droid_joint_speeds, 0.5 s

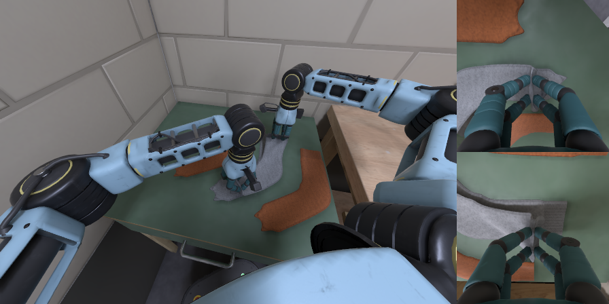R joints 120 74 -123 100 97 -84 58, 456 -397 207, 0 0 -100, 82 -57 0, 0, tips 19 -7 131, 19 8 131, -19 8 132, -19 -8 132. L joints 85 -13 -84 83 83 -97 4, 333 -158 207, 1 0 -100, 2 100 0, 0, tips 18 6 131, 19 -10 132, -19 -8 132, -19 7 132. Torso joints 587. Base. Head -24 49. Camera 124 -35 627, 60 -27 -75, -41 -91 0

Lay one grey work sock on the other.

[-0.17, -0.13, -0.01, -0.11, 0.00, 0.18, 0.01, 1.00, 0.000, 0.000, 0.000, 0.000, 0.000, 0.000, 0.000, 0.000, 0.000, 0.000, 0.000, 0.000, -0.09, 0.06, -0.09, -0.03, -0.08, 0.09, -0.08, 1.00, 0.000, 0.000, 0.000, 0.000, 0.000, 0.000, 0.000, 0.000, 0.000, 0.000, 0.000, 0.000, 0.000, 0.000, 0.000, 0.000, 0.00, 0.00]
